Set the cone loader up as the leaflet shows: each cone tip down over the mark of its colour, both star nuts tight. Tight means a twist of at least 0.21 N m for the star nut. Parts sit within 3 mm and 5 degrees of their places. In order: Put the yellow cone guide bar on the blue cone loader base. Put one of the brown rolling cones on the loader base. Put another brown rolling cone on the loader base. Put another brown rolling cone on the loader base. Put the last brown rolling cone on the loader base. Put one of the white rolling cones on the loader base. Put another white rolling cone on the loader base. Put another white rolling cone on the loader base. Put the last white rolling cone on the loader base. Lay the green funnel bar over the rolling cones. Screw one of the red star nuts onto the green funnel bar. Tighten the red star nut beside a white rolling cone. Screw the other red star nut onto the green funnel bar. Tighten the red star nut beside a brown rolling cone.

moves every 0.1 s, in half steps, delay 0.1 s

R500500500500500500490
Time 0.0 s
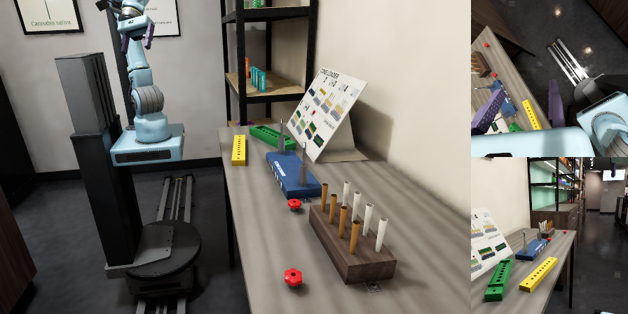C523 R421508473491578438406515532072e388462577

R511510503
R528524510501496501500
R549540518501494504500
R567554526501492504500
R578564529501492504500
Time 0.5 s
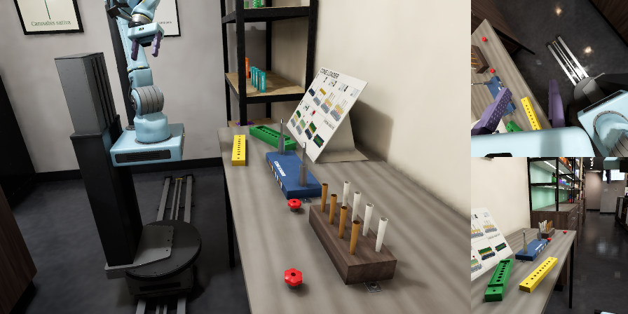C523 R430517476492579439405512528062e390462575

R582568531503490503500
R583568532503490503500
R581566532501492504500
R582568531501490504500
R582568531501490504500
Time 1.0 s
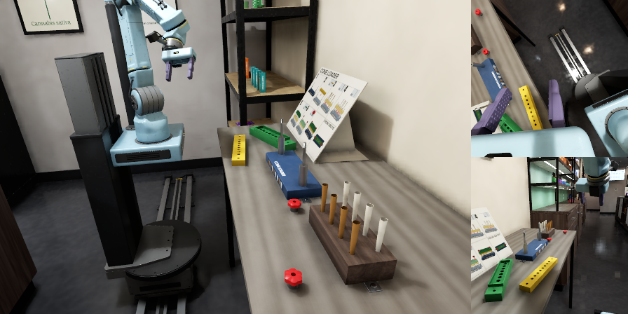C523 R453535485494579439402508521062e400459565

R582570534501490504500
R580568535500492503500
R579570534501492501500
R578570532503490503500
R578572535501490504500
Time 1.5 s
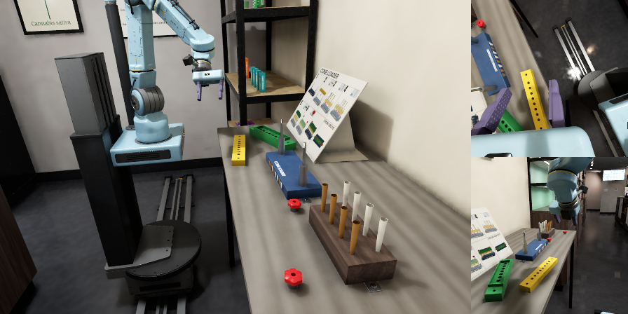C523 R474554494496580440401504513062e418460548

R578572535500492503500
R575572535500492503500
R569572532501492504500e590536450
R554562527500492503500
R535546514
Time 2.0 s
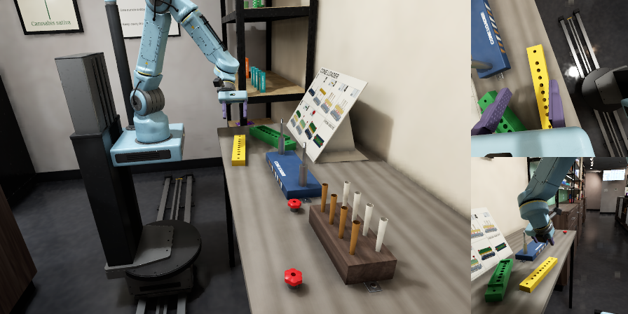C523 R492573503497580440400500506062e442469535

R517528509500498500500
R506510503
hold
hold
R500504500
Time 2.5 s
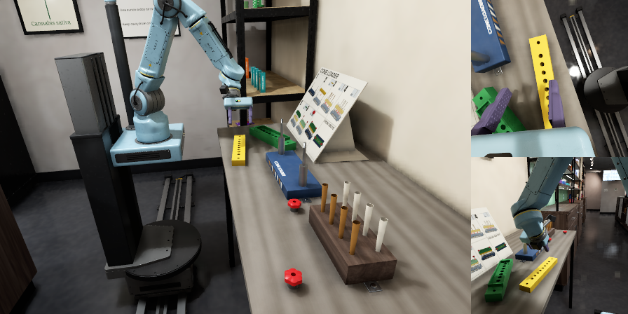C523 R495576504497580440400500505062e446471534

R497520500
R494538500
R493556501500498500500
R496566501
R500566500
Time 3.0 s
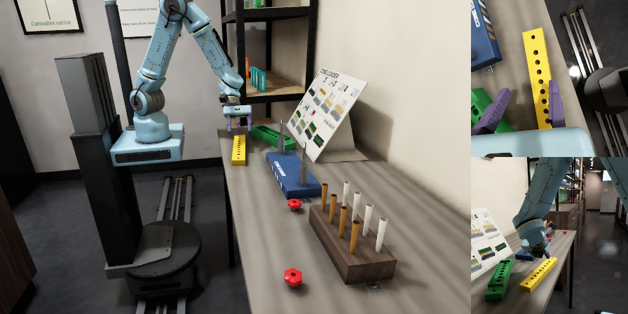C523 R493588504498580440400500504062e454476531

R501564501
R503552500
R503540500e531530480
R504530499
R506522500
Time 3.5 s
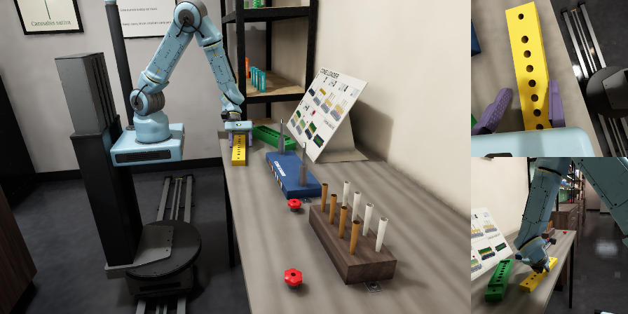C523 R494601504497580440400500504062e465484526

R504512502
hold
R501500499501500499460
R500500500500500500460
R500500500500500500460
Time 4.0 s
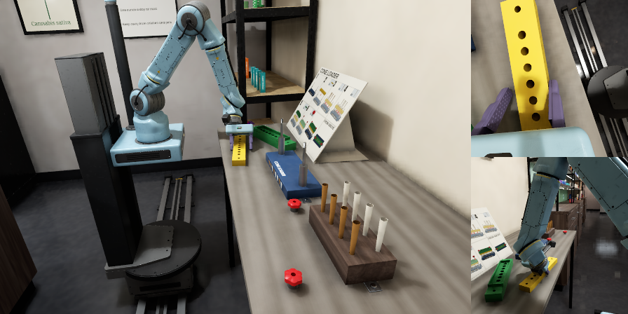C523 R495602504498580440400500504051e466486525

R500500500500500500460
R500500500500500500490
R500500500500500500490
R500500500500500500490
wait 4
R500480500
R503458497
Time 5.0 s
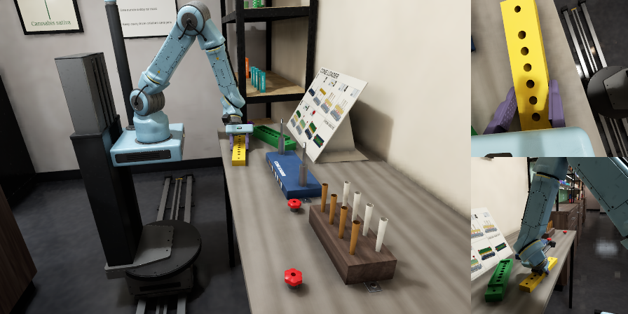C523 R494602504497580440400500504046e465485526

R511436485
R521426470500498500500
R532424455500496500500
R538428447500496500500
R544432438500496500500
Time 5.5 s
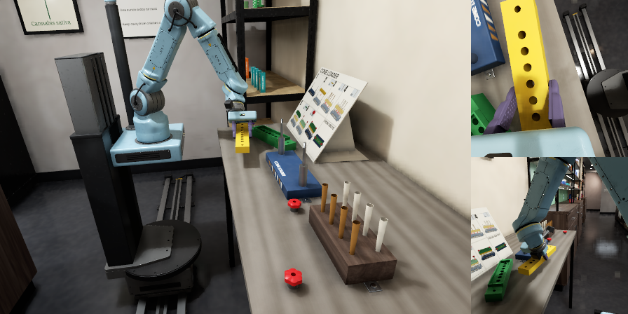C523 R500584497499580440400500502046e453476528

R546436434500496500500e480494481
R549440432500494500500e486500475
R549444432500494500500
R550446430499494499500
R550448427499494499500
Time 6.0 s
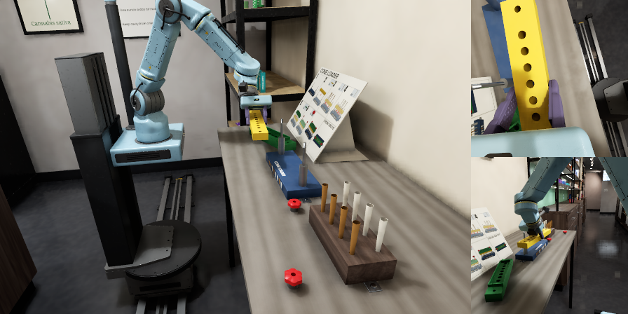C523 R513568479501581441400500497046e450476522

R552452426500494500500
R553456427500494500500
R553464425499494499500
R553472425499494499500
R547488436e527542459
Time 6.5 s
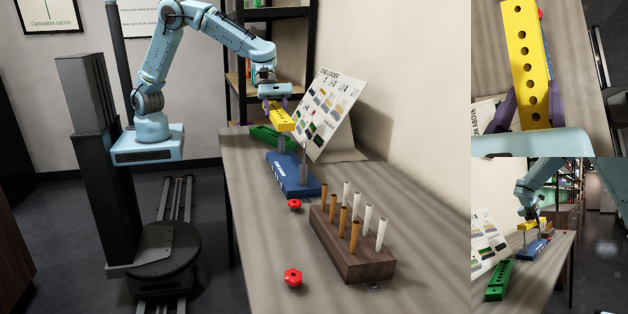C523 R527557458505581441400500492046e456484514

R535506452499496501500
R520520471
R510524491499498499500
R503516500
hold
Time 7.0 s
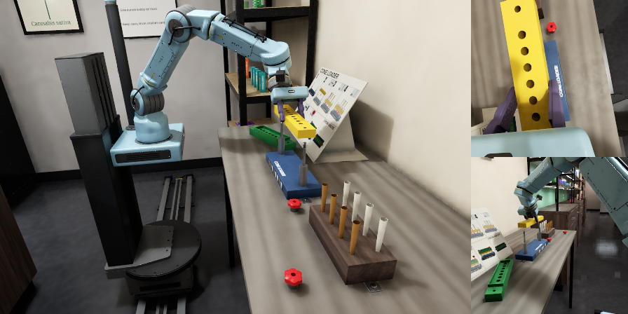C523 R534560449506580441401500489046e460490508

hold
hold
R503508503
R506518503497498500500
R504522502
R500520500
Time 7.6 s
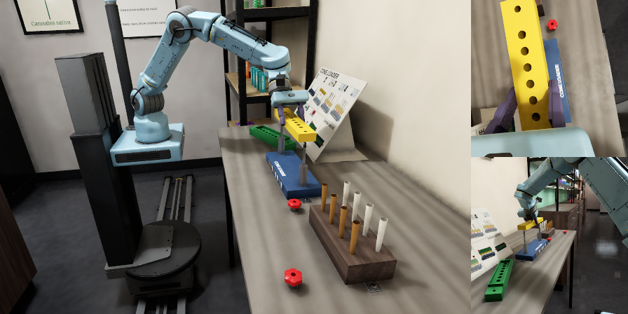C523 R535563449507580440401500488046e461491508

R497526500
R497540500499500501500
R499562499
R500578500
R501594499
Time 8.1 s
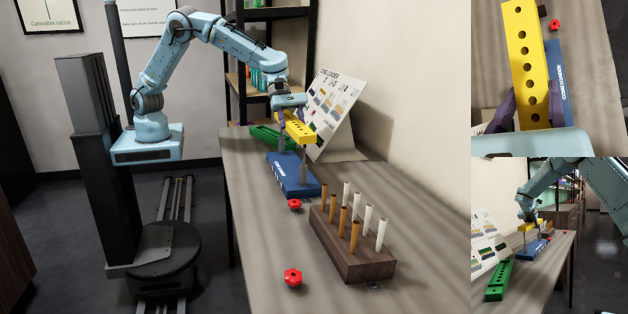C523 R534565450511578438401504488046e461491508

R507502496500500500500
hold
hold
hold
hold
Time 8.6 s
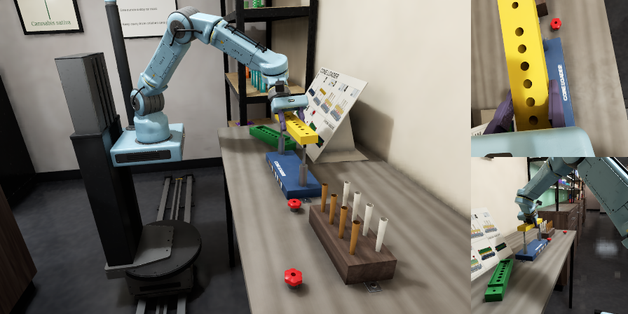C523 R535566449511578438401504488046e461491508

R496496498501500504500
R493490498501502507500
R493492498500502506500
hold
R500498500
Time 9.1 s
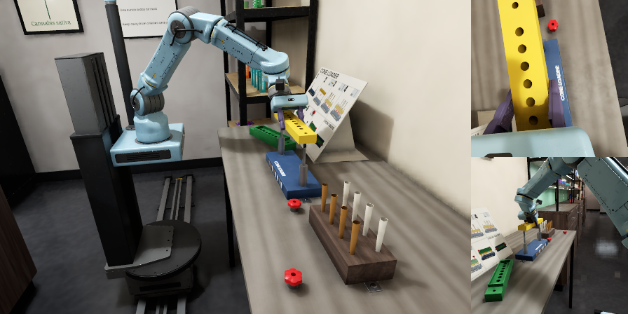C523 R534565449507578438401500489046e462491509

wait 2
R500500500
R501502499499500499500
R501506499
R500508500
R499510501
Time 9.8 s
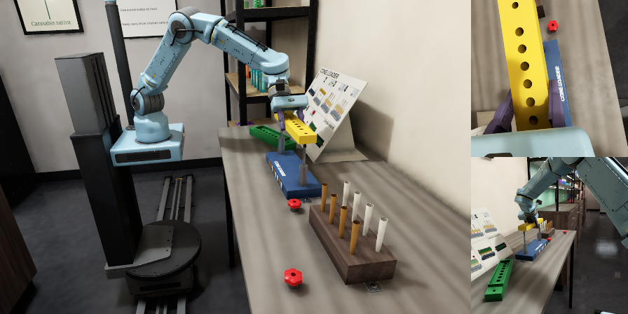C523 R534566449507578438401500489046e462492509

R501510501
R501506501
hold
hold
hold
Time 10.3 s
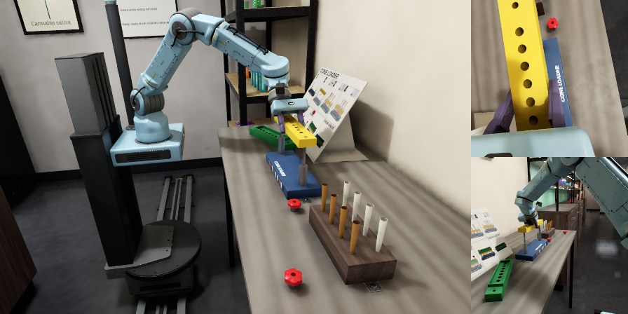C523 R534567449507578438401500489046e463492508

R500516500
R500532500
R500544500
R500542500
R501542499
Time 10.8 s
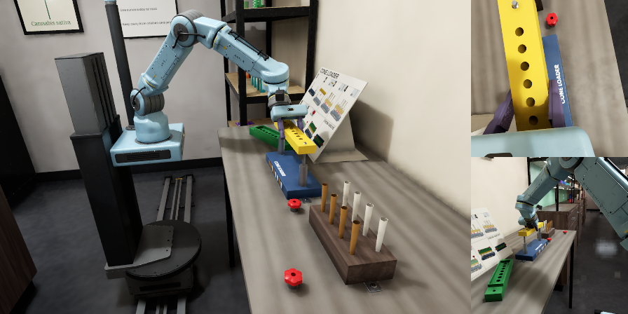C523 R534574449507578438401500489046e465495507

R501536499
R501524499
R501518499500500500516
R501510499
hold
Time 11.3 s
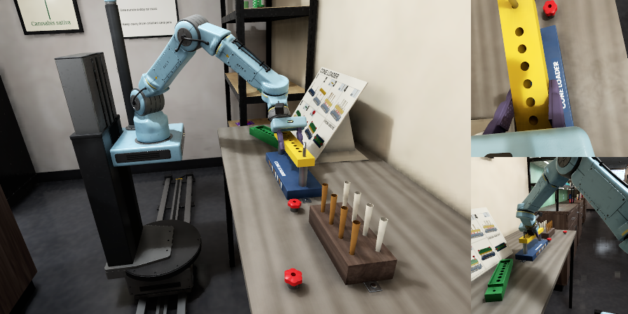C523 R534582449507578438401500489052e467498506

hold
hold
hold
R497482500
R494460500e482480501
R493436501e477472505
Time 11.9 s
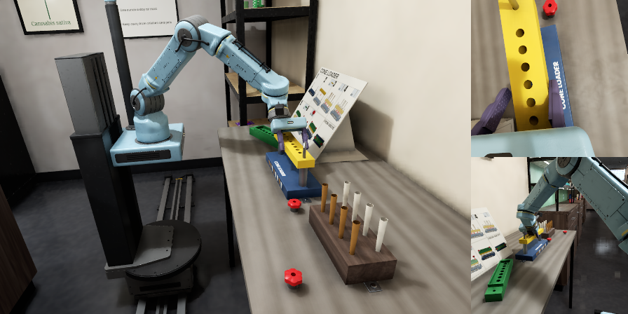C523 R534579449507578438401500489062e465496507

R497428500e477472510
R500438500e483478510
R500456500e488486508
R500480500e494494503
hold
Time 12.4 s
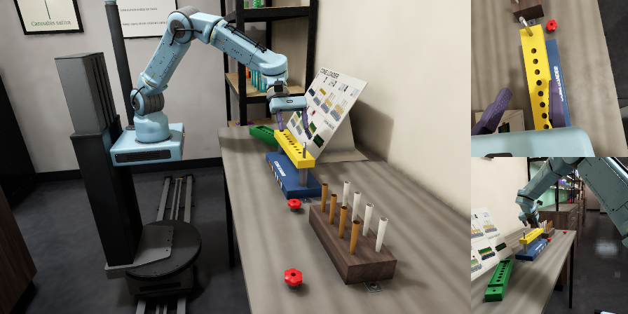C523 R534565449507578438401500489062e461491509

hold
R499500499
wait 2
B500498500
B500491500
B500481500
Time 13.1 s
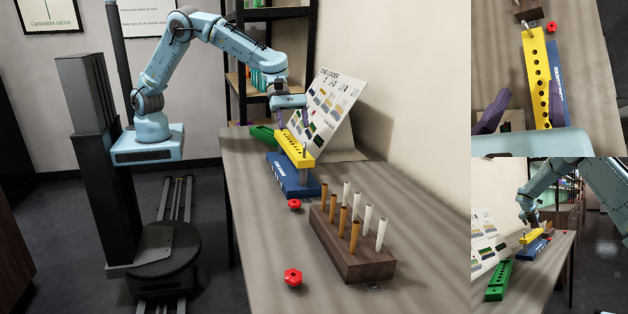C523 R533564448507578438401500489062e461490507

B500470500
B500461500
B500453500
B500446501
B499441501
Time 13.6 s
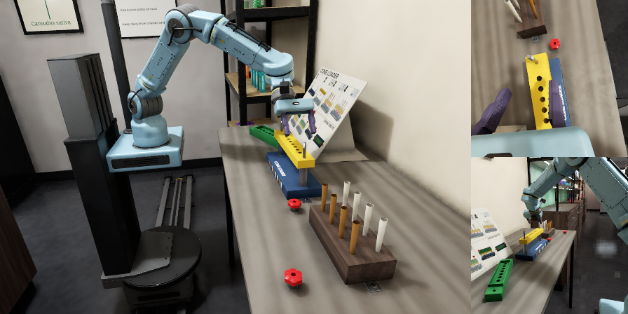C523 R536564429507578438401500489062e464490485

B499438500
B500435500
B500434501
B500434501
B500437500
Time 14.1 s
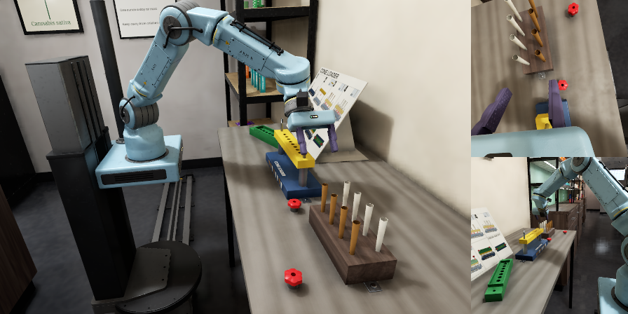C523 R540564394508578438401500488062e468490451

B499441500
B499447500
B500454501
B500461501
B500470500
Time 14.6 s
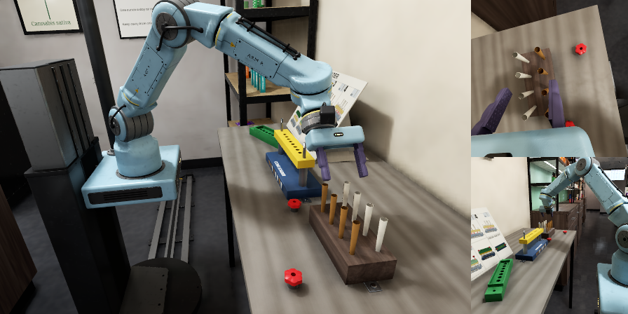C523 R543565365508578438401500488062e471491423

B500479500
B500490500
hold
hold
hold
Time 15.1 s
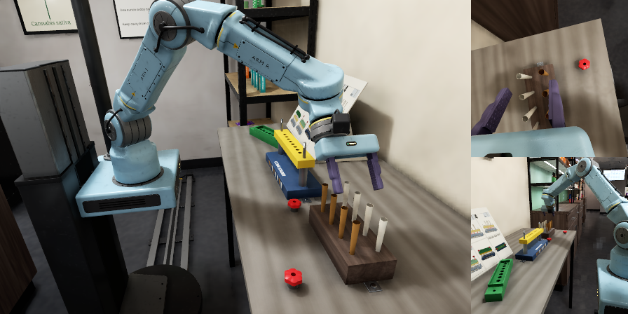C523 R544564358508578438401500488062e471490418

R500500500
hold
hold
R499502517503496500463
R500502538503490500500
R499504561506484500500
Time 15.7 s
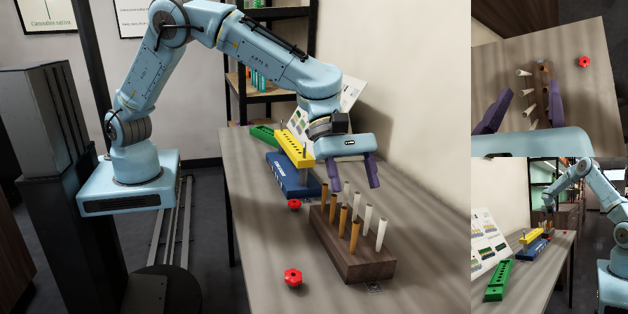C523 R544565362510579439401500485048e470489419

R499508576507480502500
R499510579508480503500
R501512575508480503500
R499514555507486502500
R499512531503492500500
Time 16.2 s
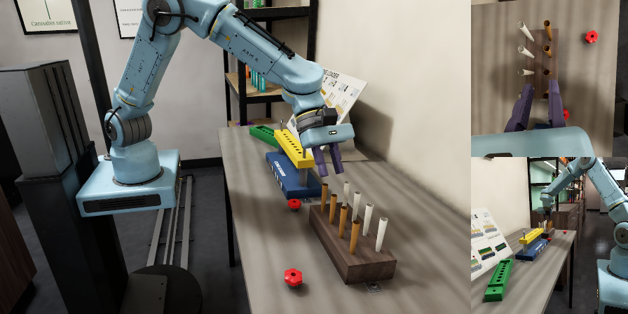C523 R544567381518582446405500468025e466483425

R501510516503496500500
hold
hold
hold
R501516499
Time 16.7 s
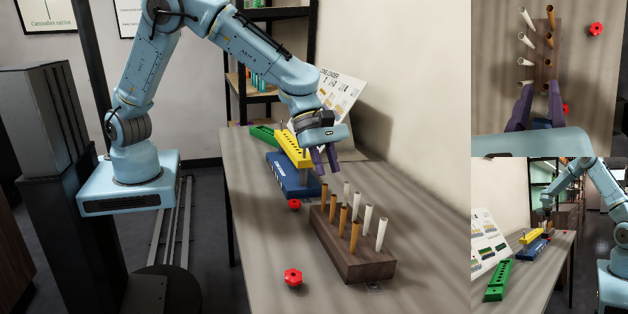C523 R544568383519583448406501467025e466483425

R501532499
R503540500e516516488
R504536502e515516489
R504530502e513514494
R506522503e511512498
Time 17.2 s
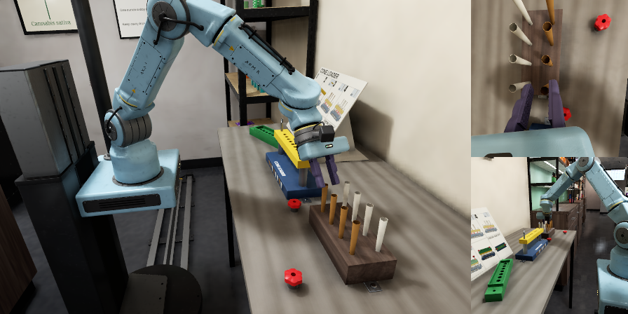C523 R545577383519583448406501467025e470486423

R504510502e507506499
Re503502500
R500500500
R500500500500500500485
R500500500
hold
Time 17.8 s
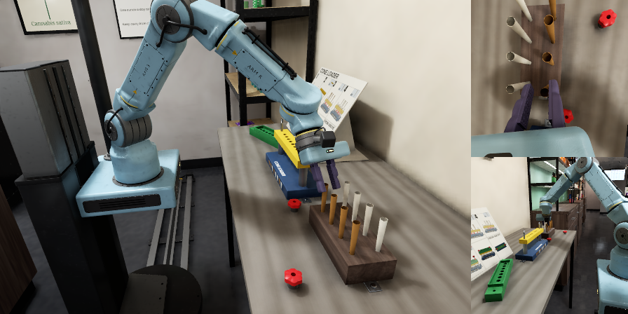C523 R545579383519583448406501467025e471487423

hold
hold
hold
hold
R500500500500500500497
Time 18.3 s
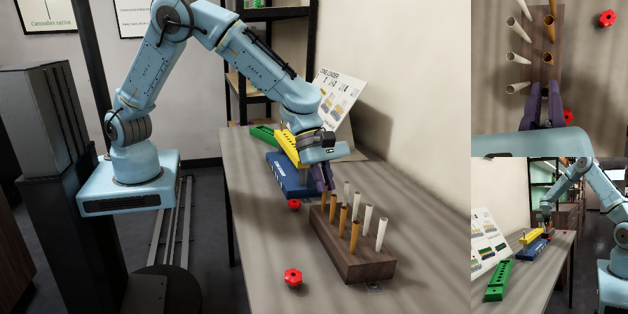C523 R545579383519583448406501467012e471487423

hold
hold
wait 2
R500480500
R500454500
R499426501
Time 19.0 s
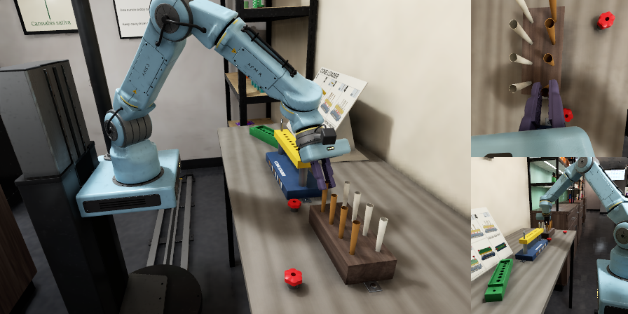C523 R545574383519583448406501467011e469485424

R500408503
R498402513
R496402525e463466525
R494412546e466468531
R493422563
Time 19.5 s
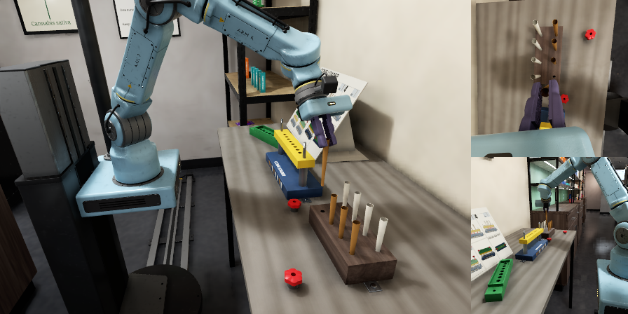C523 R544549389519583448406501467011e460476431

R493436582
R493452590500498500500
R491464594
R490474599
R491484603
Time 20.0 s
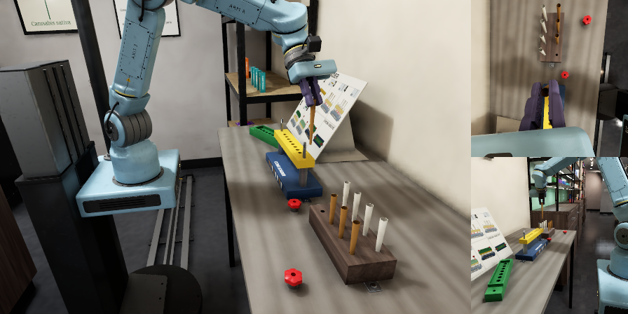C523 R542536413520583448406501465011e454469444

R491492603500500500500
R491498603500498500500
R491504603e500494527
R491510603
R492518602
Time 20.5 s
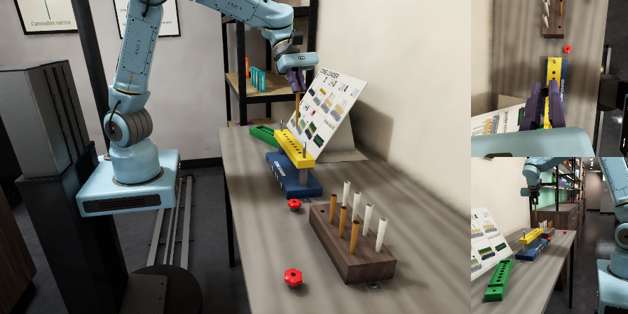C523 R539536441520583448406501465011e453467453

R492522602500498500500
R490530599
R492538586
R494544570
R497542541
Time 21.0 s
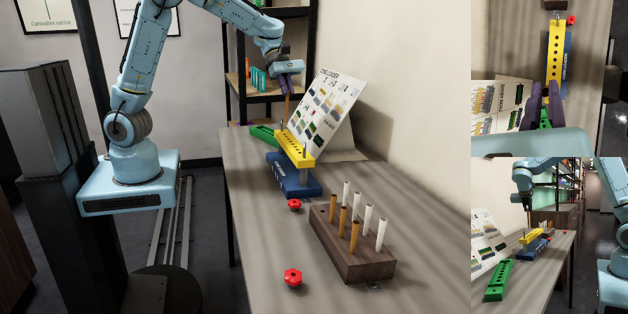C523 R537545465520583448407500464011e459469460

R499534517
R500520503
hold
R500500500501498499500
hold
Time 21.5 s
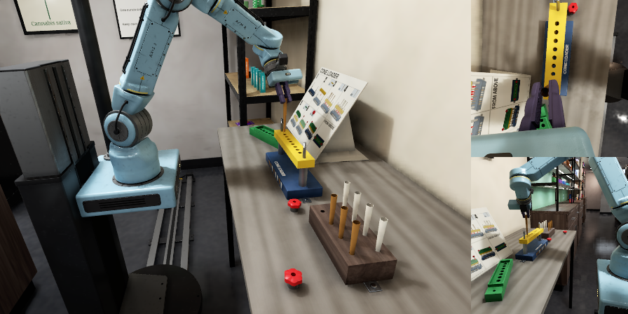C523 R537550468521583448407501464011e461470461

R500500500500500500500
R500500500
hold
R500502500
R501512499
R503526497
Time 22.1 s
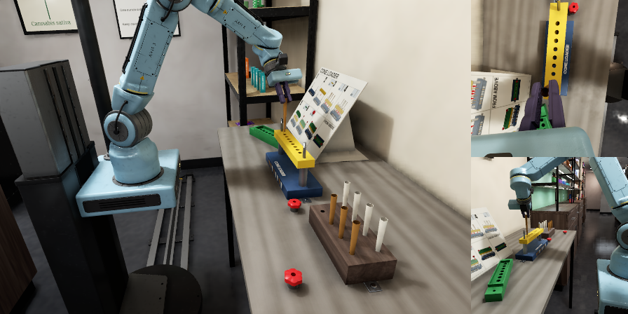C523 R537550468521583448407501463011e462470461

R502536496e520512490
R500544500
R500554500
R501562501
R500560500
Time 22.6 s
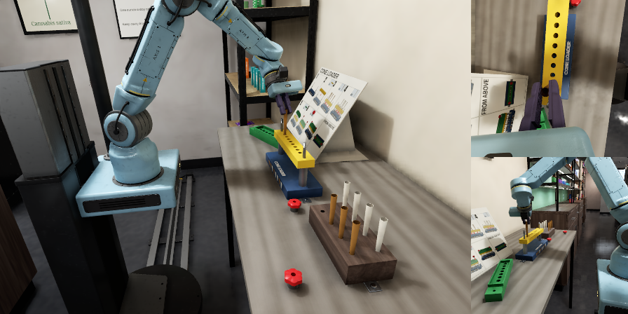C523 R537562467521583448407501464011e469475459

R500550500
R499536501
R501522501500500500508
R500510500
hold
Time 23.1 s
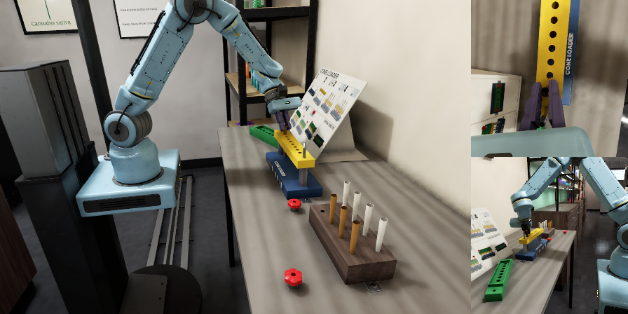C523 R537572467520583448407500464015e474478459

hold
R500500500
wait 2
R497484500
R496468498500500500506
R494454497
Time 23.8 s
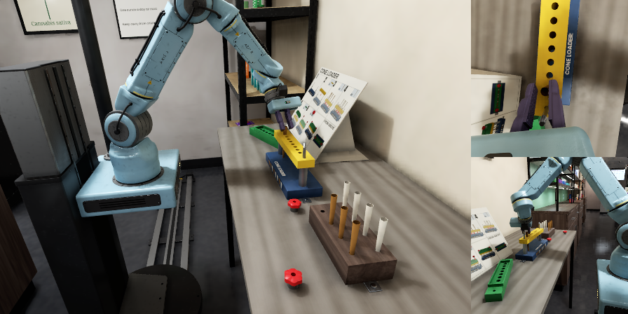C523 R537569467521583448407501464021e472476460

R499452493
R503456470
R506464444e471486475
R507474418e473490465
R507482404e478492464
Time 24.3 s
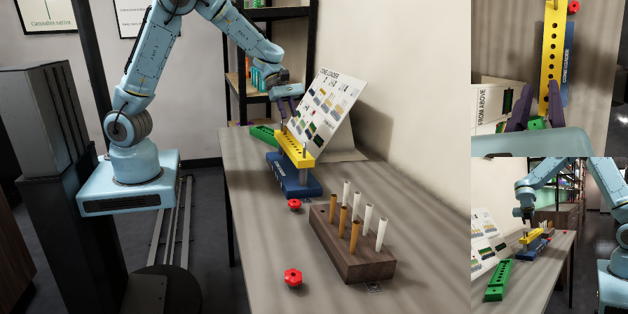C523 R537559456521583448407501464025e464472455

R508488396500502500500
R508494393
R509500394
R509500394
R508504396500502500500
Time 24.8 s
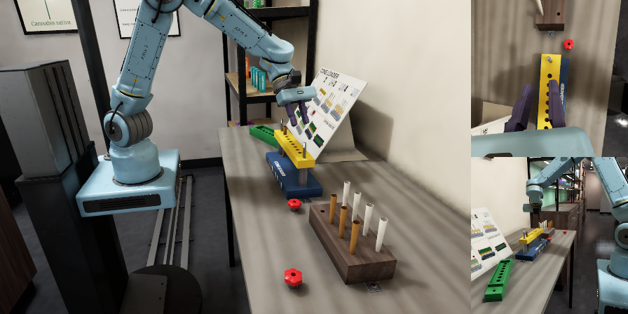C523 R540557428520583448407501464025e460472445

R508506396e502514455
R509508397e504516451
R509510394e507518451
R509512397e509522454
R509514397499502501500e511526452
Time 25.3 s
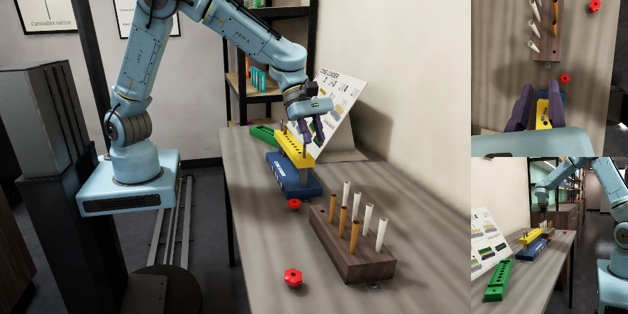C523 R542560400520583448406501465025e462476433

R508518396e512530448
R509524400
R508530411
R506536424
R504538451
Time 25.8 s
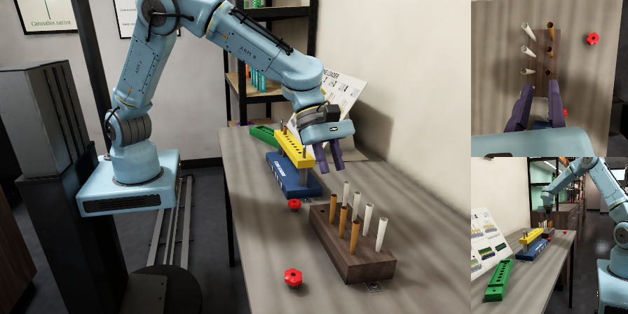C523 R544567374519583448406500466025e465485420

R502532479
R500516497
R500506500
hold
hold
hold
